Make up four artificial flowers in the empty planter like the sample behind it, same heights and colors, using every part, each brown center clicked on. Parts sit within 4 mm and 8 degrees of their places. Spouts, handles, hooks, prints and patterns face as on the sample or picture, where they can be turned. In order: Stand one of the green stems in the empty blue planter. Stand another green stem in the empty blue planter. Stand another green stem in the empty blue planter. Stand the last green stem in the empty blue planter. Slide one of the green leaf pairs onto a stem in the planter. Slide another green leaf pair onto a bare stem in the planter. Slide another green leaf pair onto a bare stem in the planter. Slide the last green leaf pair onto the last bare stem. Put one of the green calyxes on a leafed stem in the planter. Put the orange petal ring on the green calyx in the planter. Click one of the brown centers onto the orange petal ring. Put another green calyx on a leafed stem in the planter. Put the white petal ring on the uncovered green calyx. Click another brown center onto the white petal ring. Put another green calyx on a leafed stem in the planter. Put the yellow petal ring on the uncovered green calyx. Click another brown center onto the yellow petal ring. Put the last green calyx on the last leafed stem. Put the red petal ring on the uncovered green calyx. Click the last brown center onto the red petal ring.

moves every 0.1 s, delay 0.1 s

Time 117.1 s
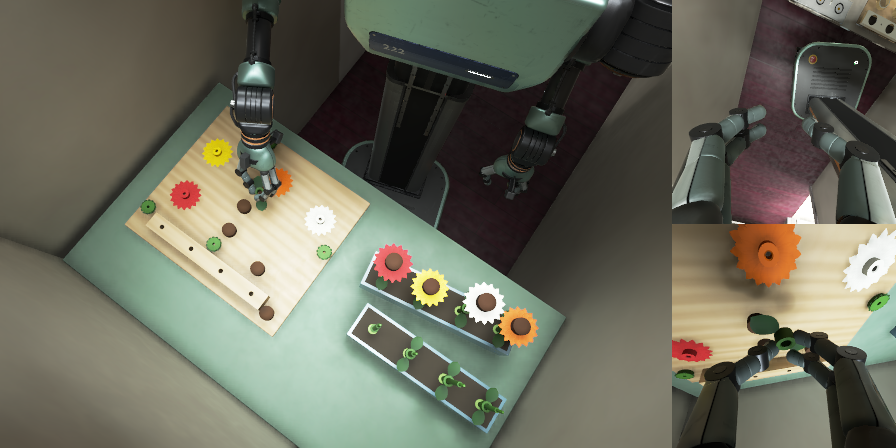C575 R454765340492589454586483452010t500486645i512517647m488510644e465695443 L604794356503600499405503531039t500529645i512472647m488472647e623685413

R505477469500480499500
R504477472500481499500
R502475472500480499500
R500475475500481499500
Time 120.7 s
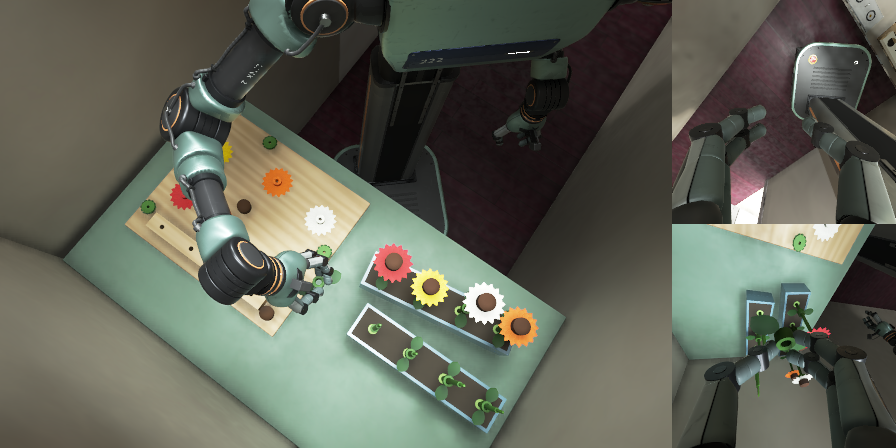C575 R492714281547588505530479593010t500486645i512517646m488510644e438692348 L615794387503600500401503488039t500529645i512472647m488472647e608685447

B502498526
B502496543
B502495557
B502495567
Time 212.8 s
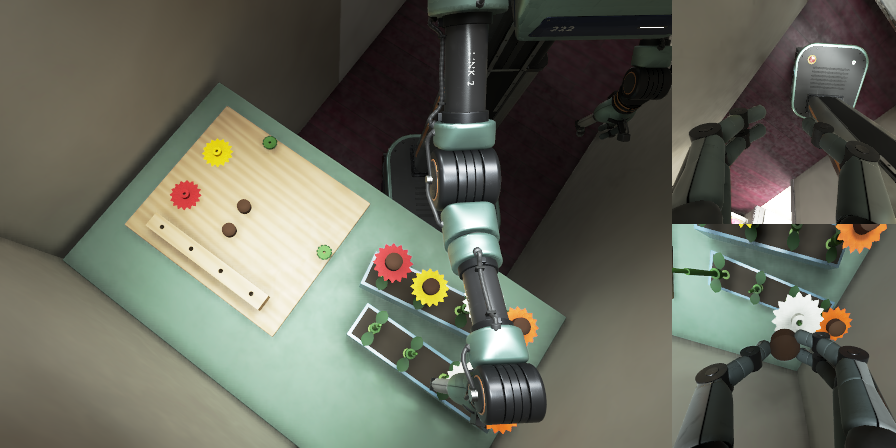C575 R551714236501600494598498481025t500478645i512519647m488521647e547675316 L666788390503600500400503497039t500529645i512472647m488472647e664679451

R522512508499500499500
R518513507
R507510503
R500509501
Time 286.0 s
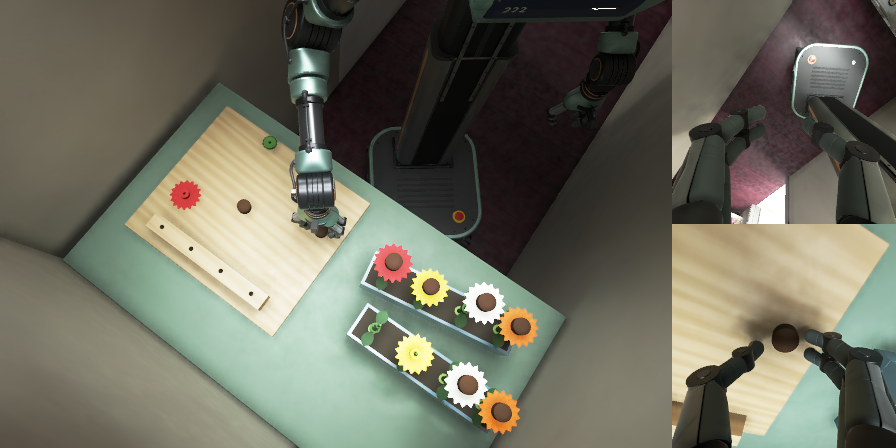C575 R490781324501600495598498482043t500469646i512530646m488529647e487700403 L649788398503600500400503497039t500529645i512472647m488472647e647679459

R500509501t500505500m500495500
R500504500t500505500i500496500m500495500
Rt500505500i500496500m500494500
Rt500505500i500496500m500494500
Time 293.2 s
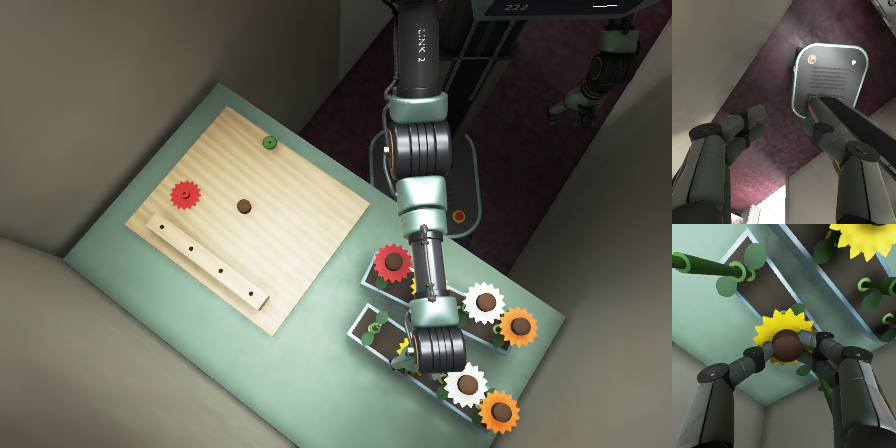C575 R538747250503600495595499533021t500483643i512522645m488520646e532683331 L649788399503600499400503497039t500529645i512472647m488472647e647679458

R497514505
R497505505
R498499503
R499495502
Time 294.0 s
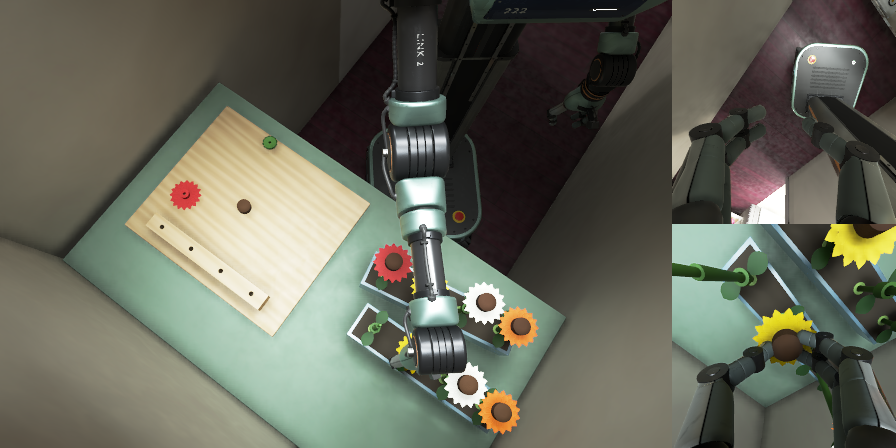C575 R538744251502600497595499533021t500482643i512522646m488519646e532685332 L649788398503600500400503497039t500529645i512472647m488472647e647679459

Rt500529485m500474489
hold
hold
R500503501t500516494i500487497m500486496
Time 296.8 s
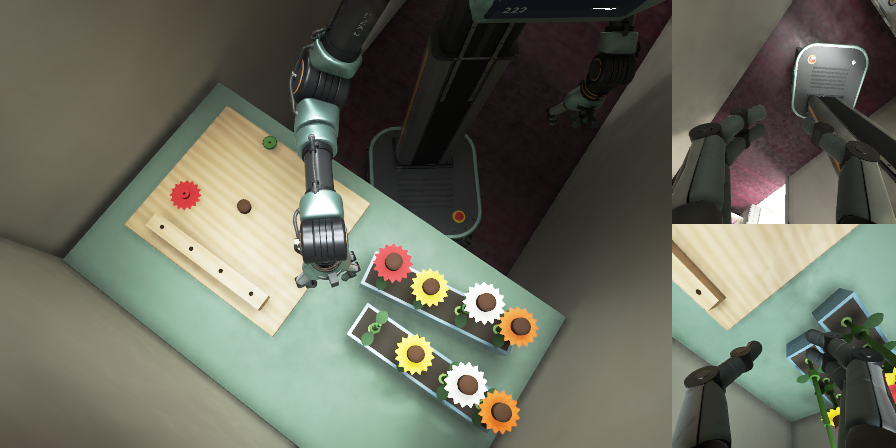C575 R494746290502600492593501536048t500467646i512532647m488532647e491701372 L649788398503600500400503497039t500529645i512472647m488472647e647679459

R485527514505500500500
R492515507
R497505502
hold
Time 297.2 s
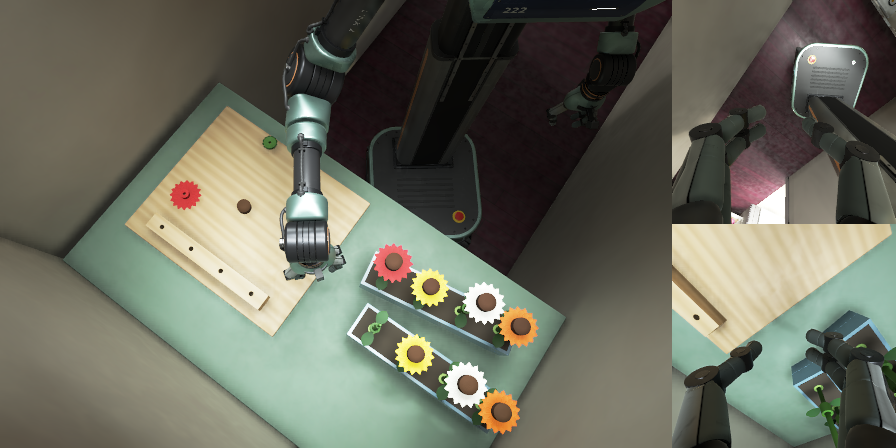C575 R488755295503600497593498536048t500467646i512532647m488532647e488700375 L649788398503600500400503497039t500529645i512472647m488472647e647679459

hold
hold
hold
R501501500
hold
R501501500
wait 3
B500500496
B500500483
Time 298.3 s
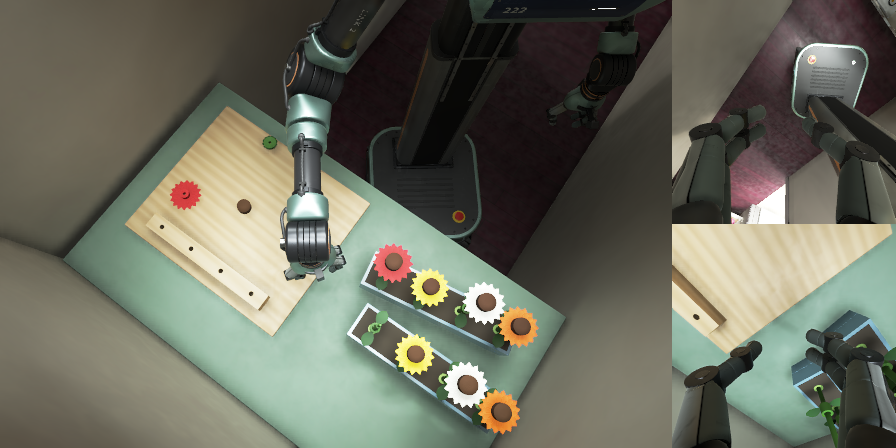C575 R488755295502600497593499536048t500467646i512532647m488532647e488700375 L649788398503600500400503497039t500529645i512472647m488472647e647679459

B500500465
R500501500 B500500448
B500500439
B500500435
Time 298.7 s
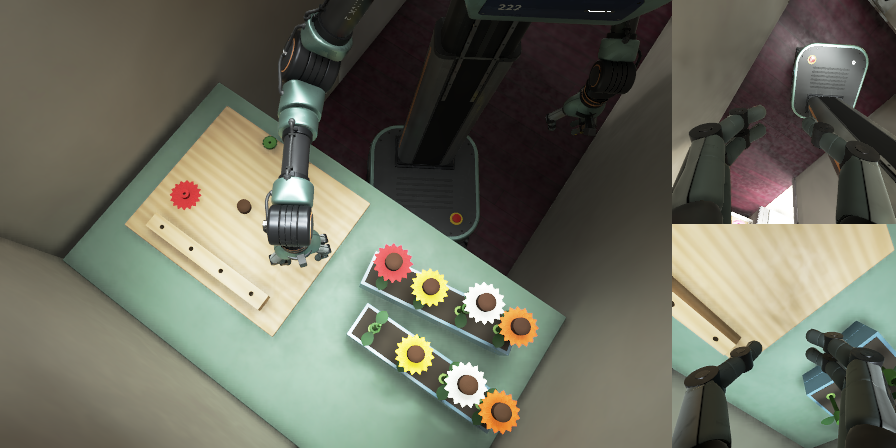C575 R478755304502600497596499527048t500467646i512532647m488532647e486700384 L647788392503600499400503506039t500529645i512472647m488472647e651679453

B500500438
B500500446
B500500460
B500500475
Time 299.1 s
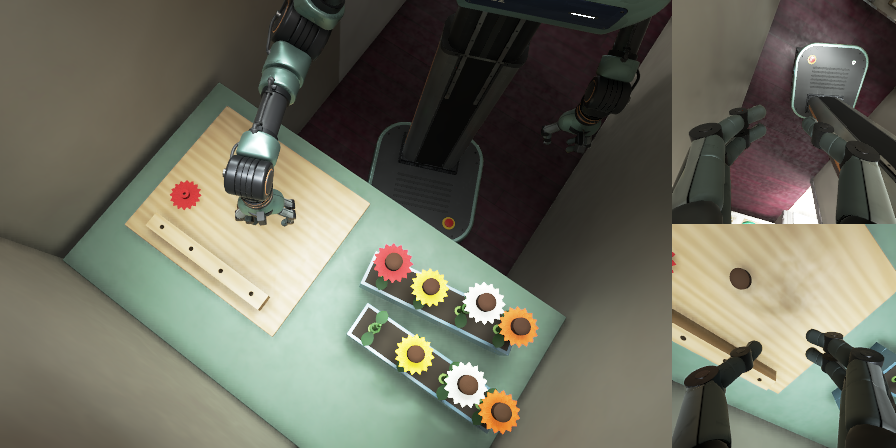C575 R461755324502600497600499510048t500467646i512532647m488532647e483700402 L643788381503600499403503523039t500529645i512472647m488472647e658679440

hold
hold
hold
R500505510 B500500499
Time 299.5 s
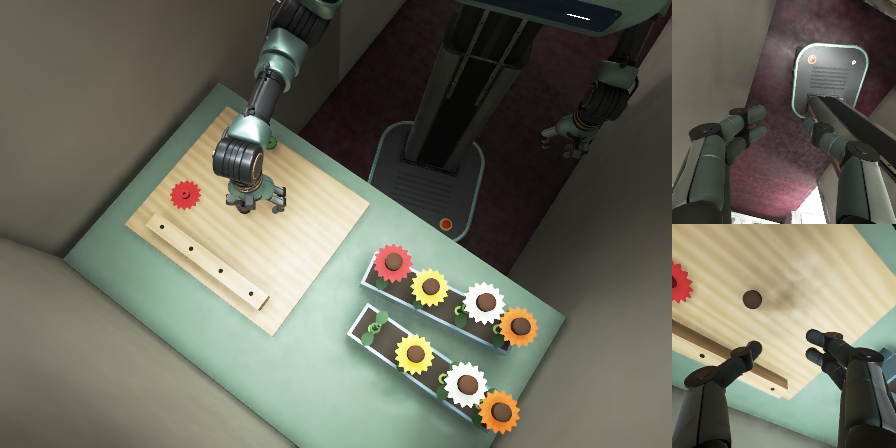C575 R457755330502600497600499505048t500467646i512532647m488532647e482700407 L642788379503600499404503528039t500529645i512472647m488472647e659679437

R500511522
R500517537
R500521547500499500500
R500523551
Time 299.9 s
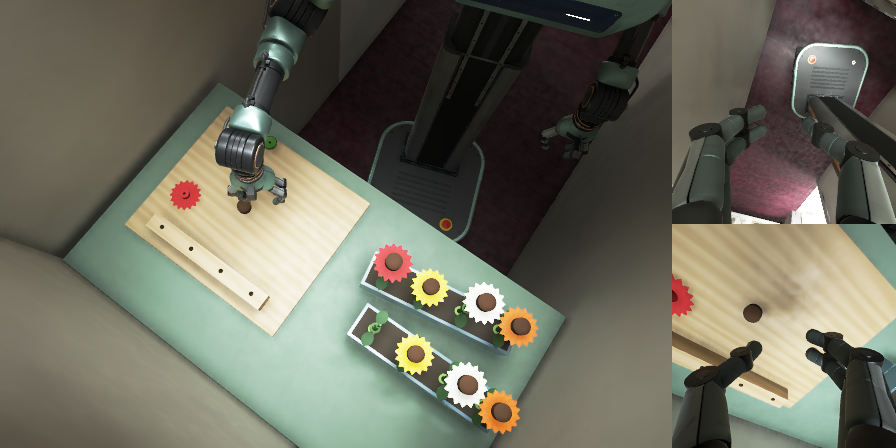C575 R457759339501600497600499505048t500467646i512532647m488532647e480699416 L642788379503600499404503528039t500529645i512472647m488472647e659679437

R500524550
R500524551500499499500
R500524550
R500522548
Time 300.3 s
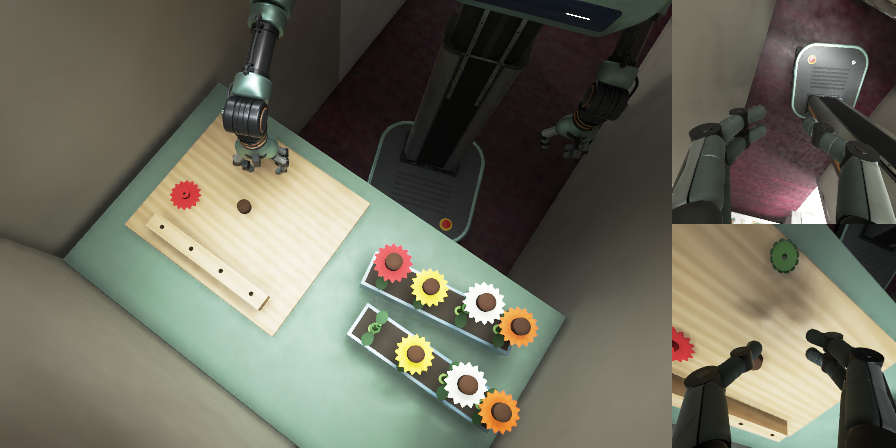C575 R457769360502600497600498507048t500467646i512532647m488532647e475690436 L642788379503600499404503528039t500529645i512472647m488472647e659679437

R500521546
R500515532
R500510520
R500506511
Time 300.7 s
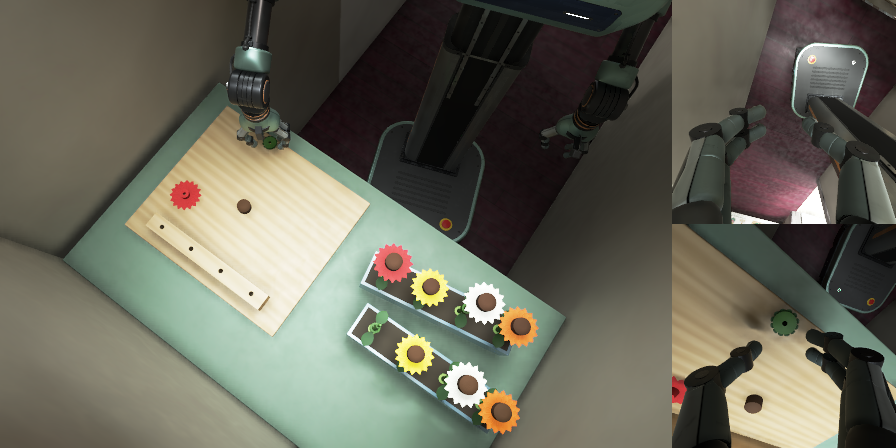C575 R457777378502600497600498507048t500467646i512532647m488532647e473681448 L642788379503600499404503528039t500529645i512472647m488472647e659679437

R500504505
R500502502
hold
hold
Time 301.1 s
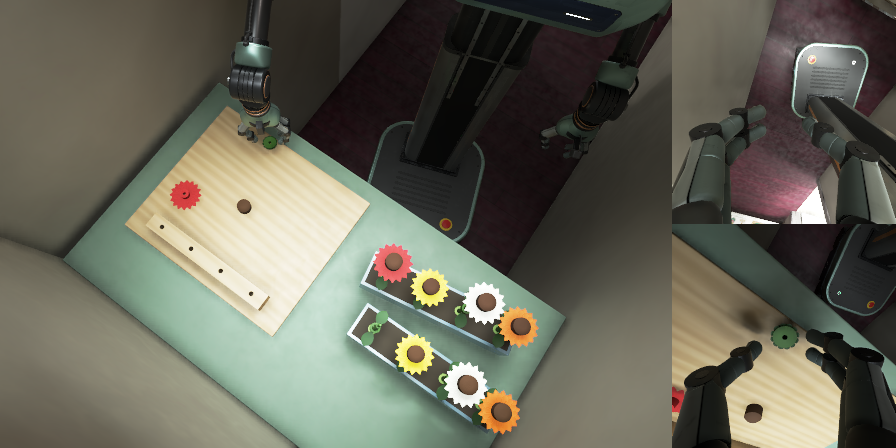C575 R457778381502600497600498507048t500467646i512532647m488532647e472680449 L642788379503600499404503528039t500529645i512472647m488472647e659679437

hold
R500510499t500505500i500495500m500495500
R501519499500499500500
R501518499t500506500i500495500m500495500
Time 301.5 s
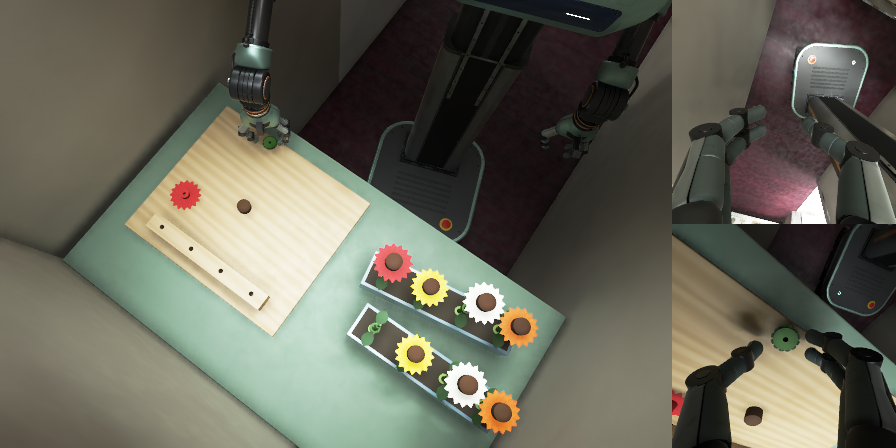C575 R457781381502600497600498507043t500469646i512530647m488530647e473681449 L642788379503600499404503528039t500529645i512472647m488472647e659679437

R501511499t500506500i500495500m500495500
R500506500500500500500t500506500i500495500m500495500
Rt500506500i500495500m500495500
Rt500506500i500495500m500495500
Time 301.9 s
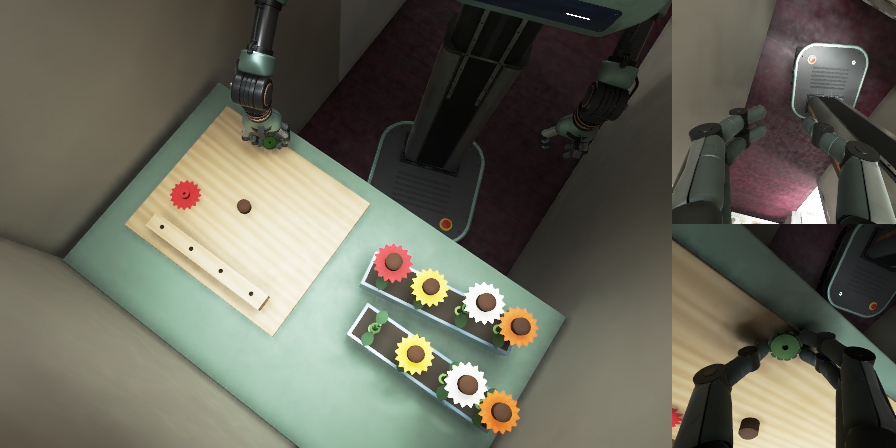C575 R457785381503600497600498508031t500476646i512524646m488524647e477686447 L642788379503600499404503528039t500529645i512472647m488472647e659679437

Rt500506500i500495500m500495500
Rt500501500i500495500m500495500
Rt500503499i500499500m500498499
Rt500506498i500497499m500496499
Rt500509497i500496498m500495498
R500500500
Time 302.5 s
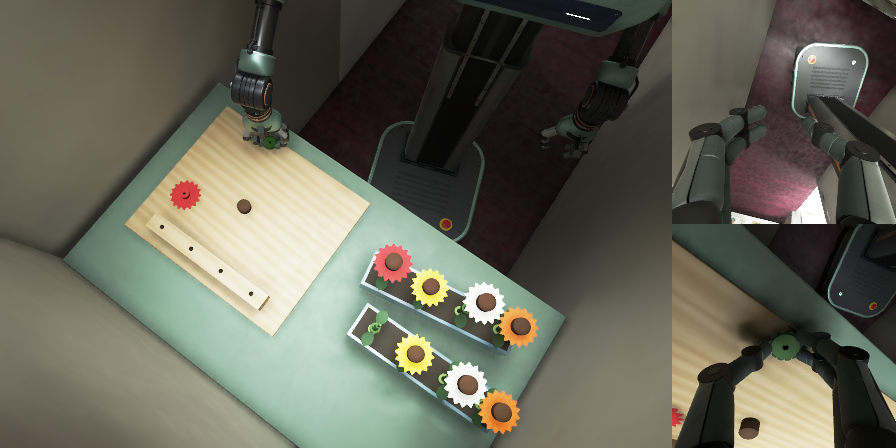C575 R457785381502600497600498508024t500479646i512520647m488521647e477686447 L642788379503600499404503528039t500529645i512472647m488472647e659679437

R500493500t500506498i500497499m500496499
R501484498
R504480492
R509481484500501500500
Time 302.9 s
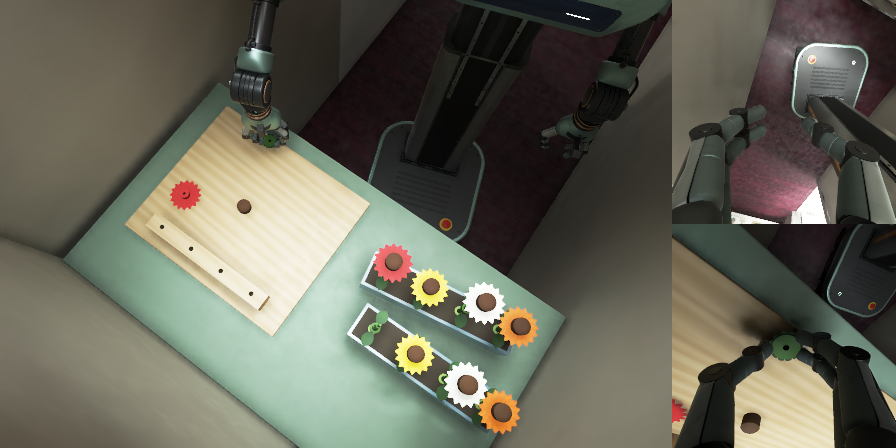C575 R457781381502600497600498508023t500480646i512520646m488521647e475683448 L642788379503600499404503528039t500529645i512472647m488472647e659679437

R514483473
R518485465500502500500
R516489467
R511493477
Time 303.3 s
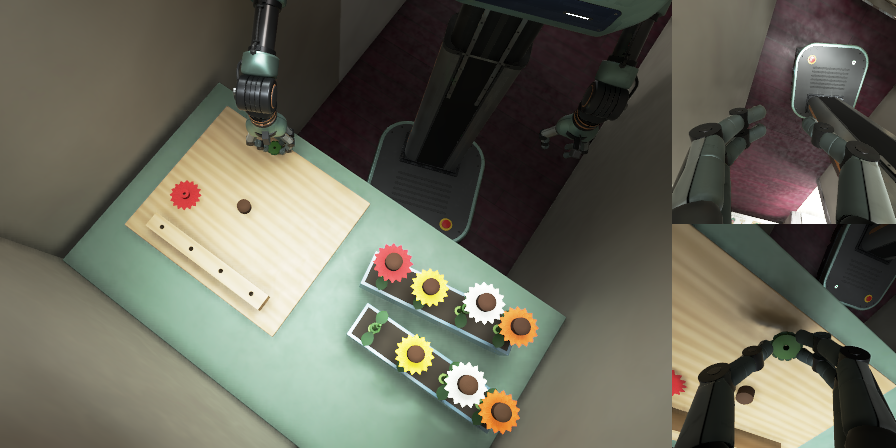C575 R462773371502600496600498506023t500480646i512520646m488521647e476686445 L642788379503600499404503528039t500529645i512472647m488472647e659679437

R506497488
Rm500494498
hold
hold
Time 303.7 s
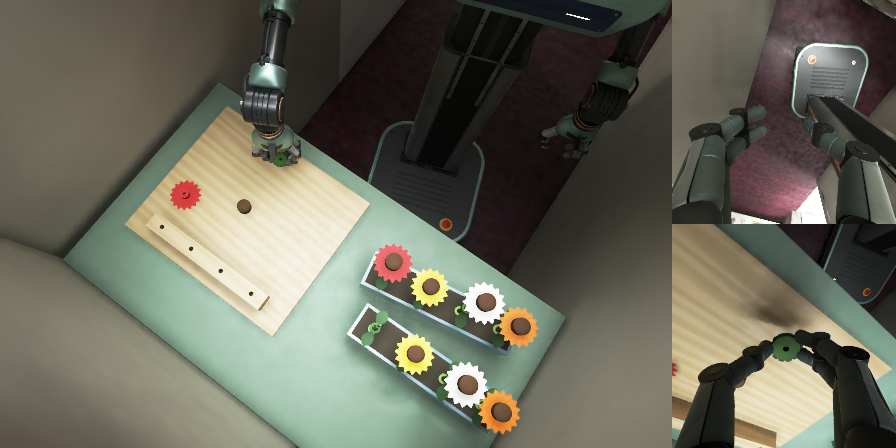C575 R465771365502600497600498505023t500480645i512519646m488521647e479691441 L642788379503600499404503528039t500529645i512472647m488472647e659679437

B500499502
B500495512
B501488528
B501481544
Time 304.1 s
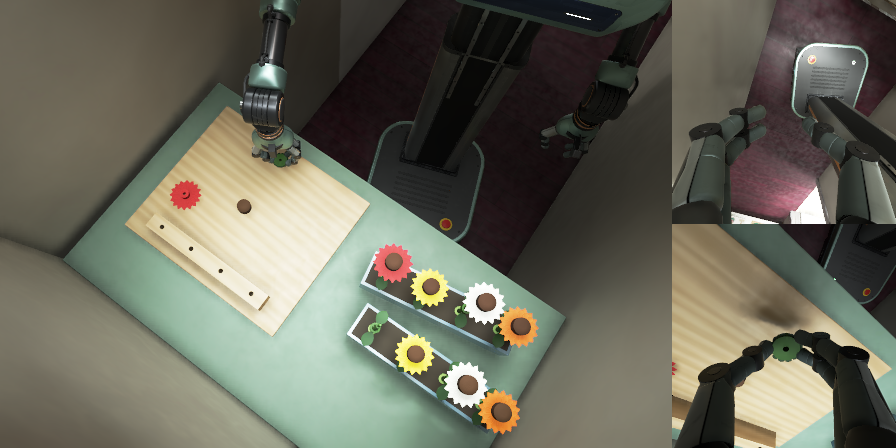C575 R465771364502600497600498507023t500480645i512519646m488521647e478691440 L642788380503600499404503527039t500529645i512472647m488472647e658679438

B502477550
R498502500 B501480544
B501487528
hold
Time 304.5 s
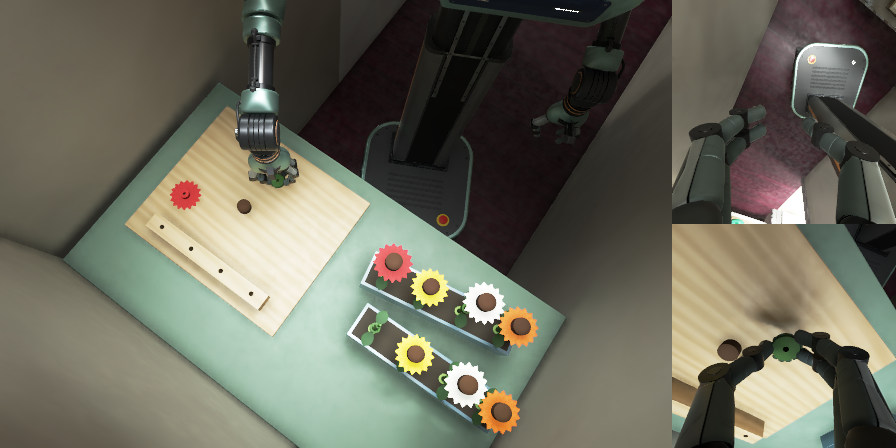C575 R463772350503600497598498520023t500480645i512519646m488521647e467691428 L636788389503600499401503514039t500529645i512472647m488472647e645679449

hold
hold
hold
hold
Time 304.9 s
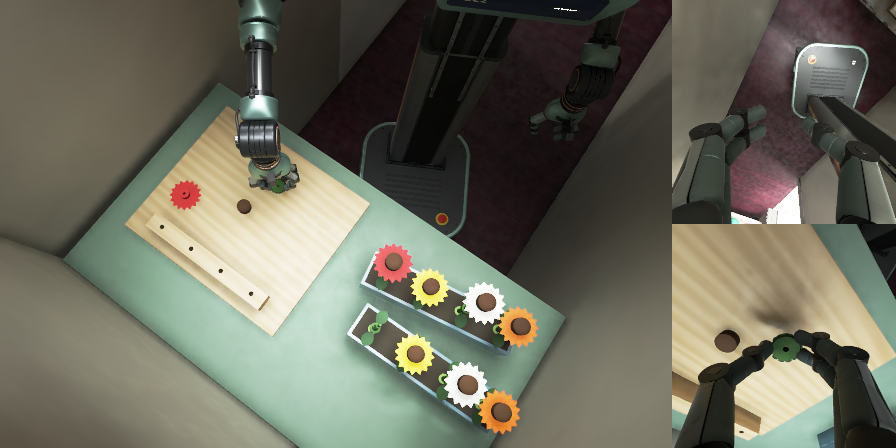C575 R464771348503600497598498521022t500480645i512519646m488521647e466691426 L637788390503600499401503512039t500529645i512472647m488472647e644679450

hold
Rm500493498
hold
hold
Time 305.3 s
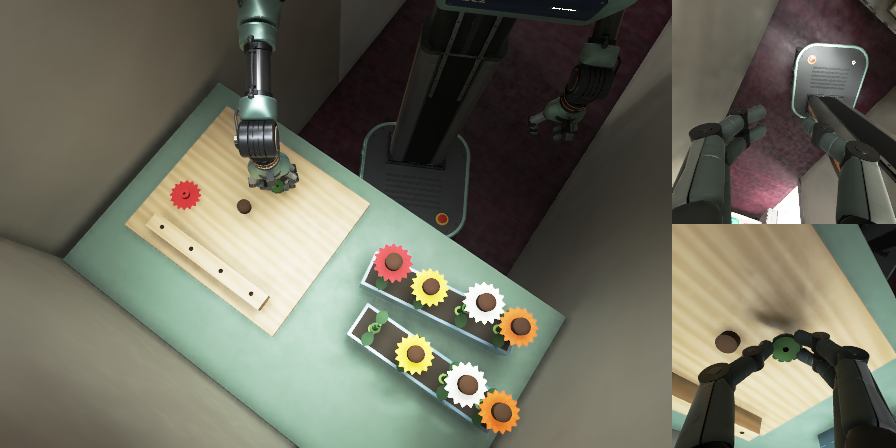C575 R464771348503600497598498521022t500480645i512519646m488521647e466691426 L636788390503600499401503512039t500529645i512472647m488472647e644679450

hold
R504497491t500506499
R508492480499501500500
R514485467498501500500
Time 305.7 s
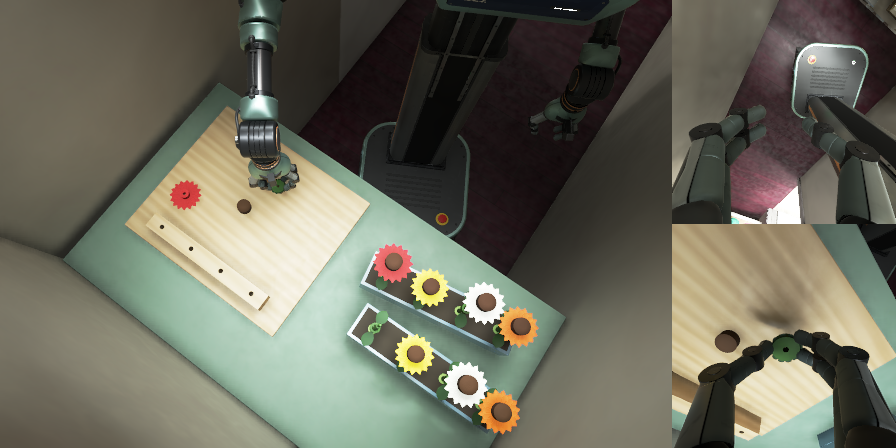C575 R464771347503600497598498521022t500480646i512519646m488521647e466692425 L636788390503600499401503512039t500529645i512472647m488472647e644679450

R518481459498502501500t500506498
R520478454498502501500m500492498
R520478455499502500500t500507498
R520478455499502500500i500497499
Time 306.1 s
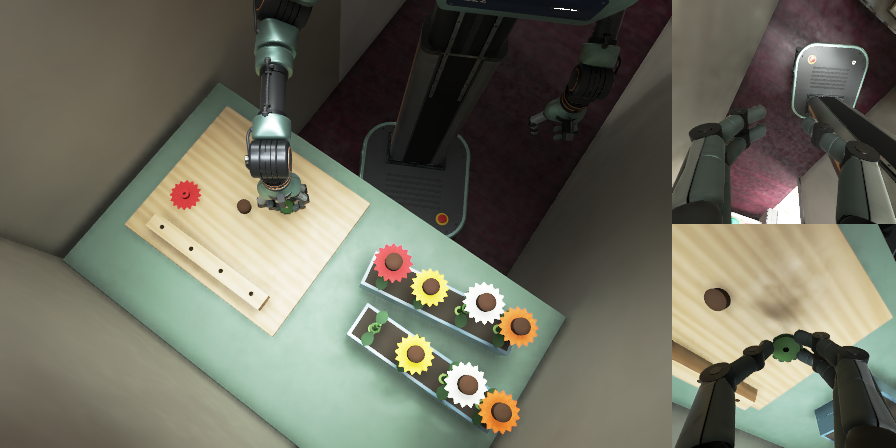C575 R471763331502600494598499519022t500481646i512519646m488521647e475700413 L636788390503600499401503512039t500529645i512472647m488472647e644679450

R521477455
R522475456499502501500
R523475457499502500500
R524474458499502500500
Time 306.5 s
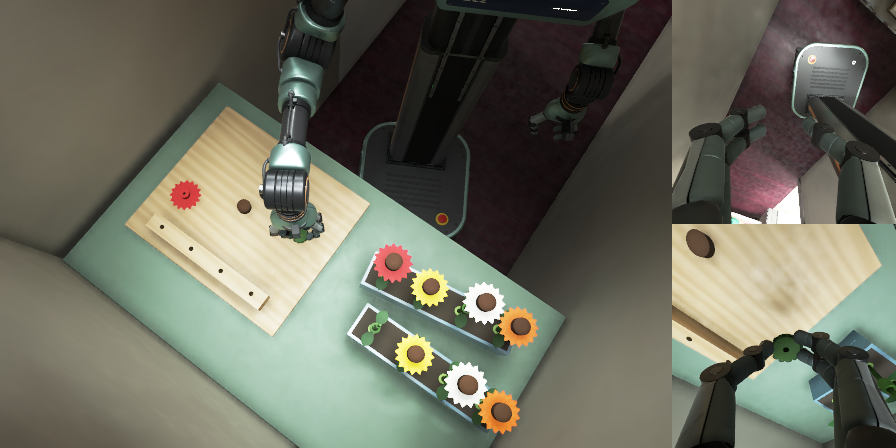C575 R480753312502600493599500516022t500481646i512518646m488521647e487706394 L636788390503600499401503512039t500529645i512472647m488472647e644679450

R524474459499502500500
R525473461500502500500
R526472461500502500500
R527473463
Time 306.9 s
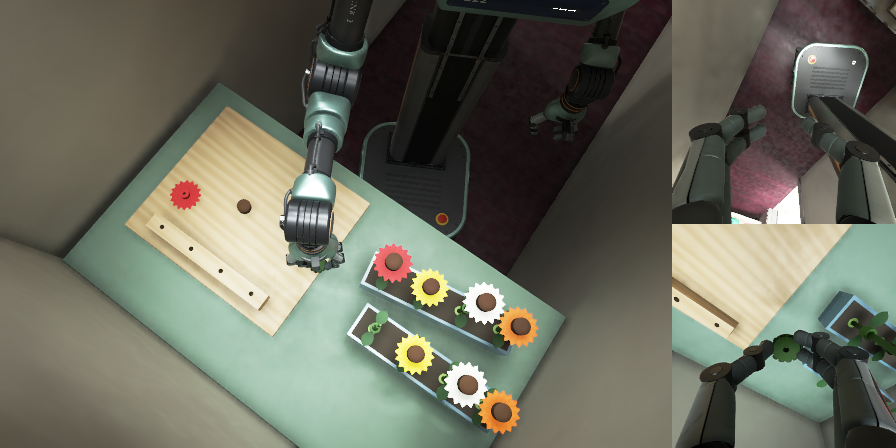C575 R490741294502600492599499513022t500481646i512518646m488521647e500705375 L636788390503600499401503512039t500529645i512472647m488472647e644679450

R529472464501502500500
R532472465
R533473467501502500500
R537476468501502499500
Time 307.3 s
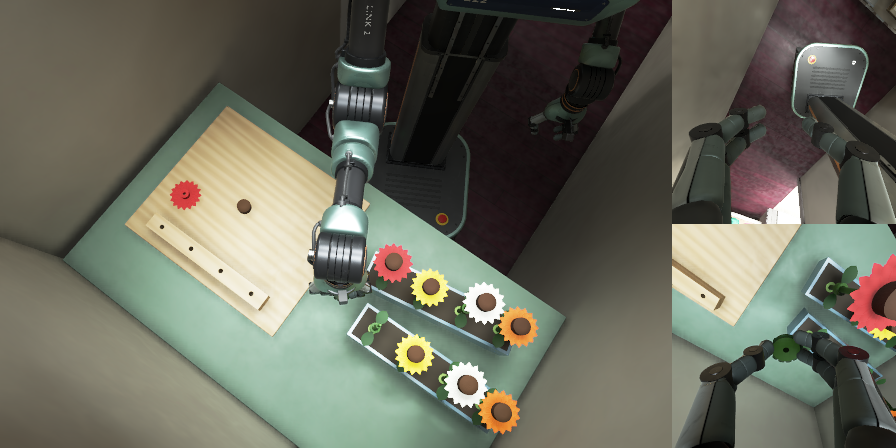C575 R503729279501600493599499511022t500481646i512518646m488521647e511697357 L636788390503600499401503512039t500529645i512472647m488472647e644679450

R538481471501502499500i500499500m500491497
R536492477501502500500
R532502483501501500500
R522508490
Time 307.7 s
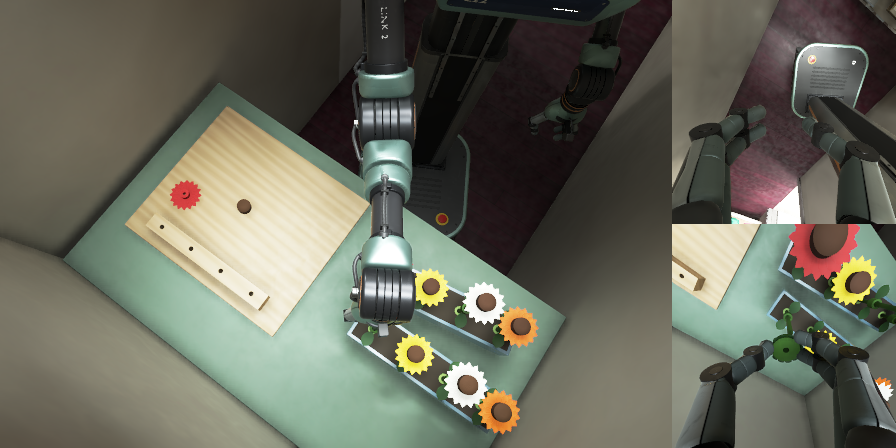C575 R518721267502600496600499508022t500481646i512519646m488521647e521687345 L636788390503600499401503512039t500529645i512472647m488472647e644679450

R512509496500501499500
R505506499
R501503500500500500500
hold
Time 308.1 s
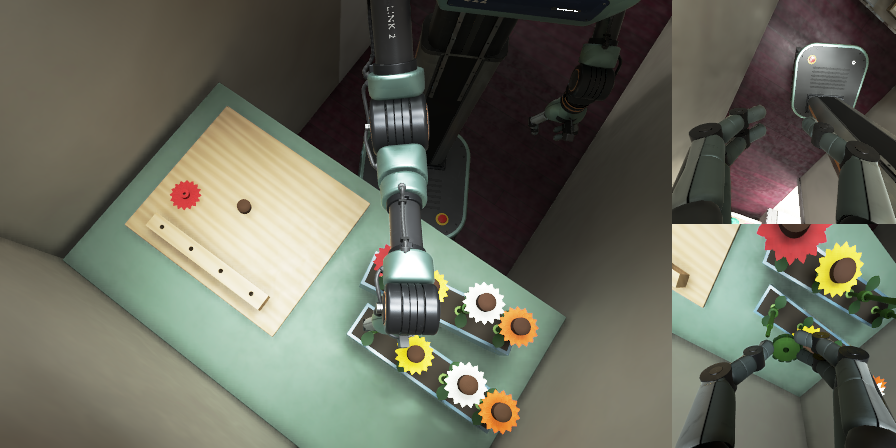C575 R525724264502600496600498507022t500481646i512519646m488521647e525684343 L636788390503600499401503512039t500529645i512472647m488472647e644679450

hold
hold
hold
R498501502
hold
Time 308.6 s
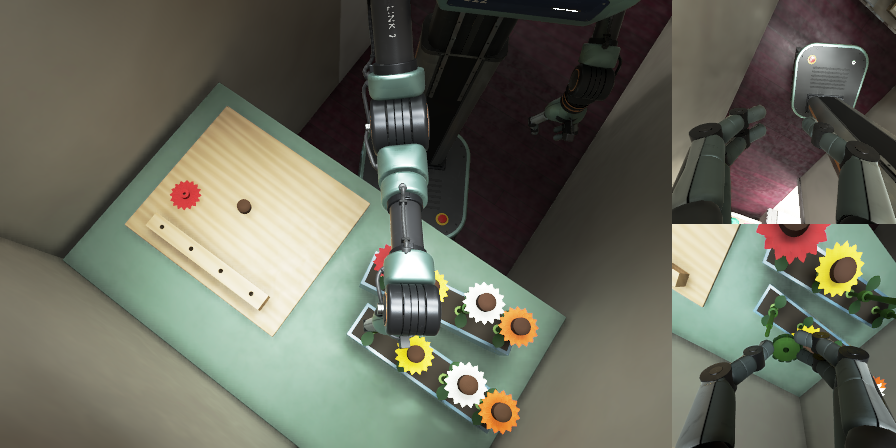C575 R525724264502600496600498508022t500481646i512519646m488521647e525684343 L636788390503600499401503512039t500529645i512472647m488472647e644679450

hold
R500500501
hold
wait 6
R489503502
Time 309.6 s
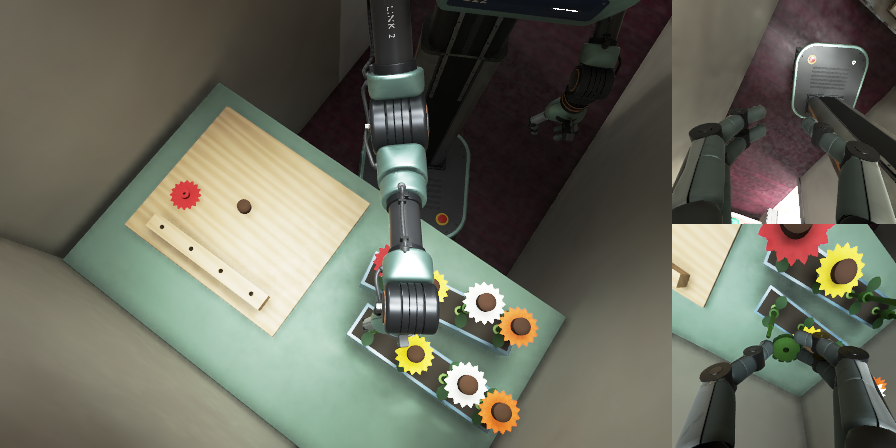C575 R525724264502600496600498507022t500481646i512519646m488521647e525684343 L636788390503600499401503512039t500529645i512472647m488472647e644679450

R480505504
R483508504
R493508502
R500509500
